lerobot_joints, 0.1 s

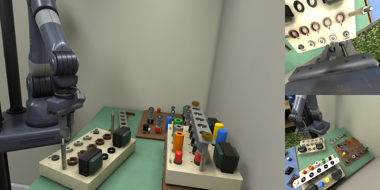R joints 80 15 111 0 55 -29, 114 -315 920, 0 0 -100, -78 -62 0, 19. Torso joints 449. Base. Camera 33 -991 1255, 44 85 -29, 89 -44 7
{"j1.pos": 80.1, "j2.pos": 14.8, "j3.pos": 110.8, "j4.pos": -0.1, "j5.pos": 54.5, "j6.pos": -28.6, "grip.pos": 18, "t1.pos": 448.8, "forward.pos": 0.0, "left.pos": 0.0, "turn_left.pos": 0.0}

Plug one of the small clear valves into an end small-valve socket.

{"j1.pos": 80.2, "j2.pos": 15.3, "j3.pos": 110.7, "j4.pos": -0.1, "j5.pos": 54.0, "j6.pos": -28.6, "grip.pos": 0, "t1.pos": 448.8, "forward.pos": 0.2, "left.pos": 0.2, "turn_left.pos": 0.0}
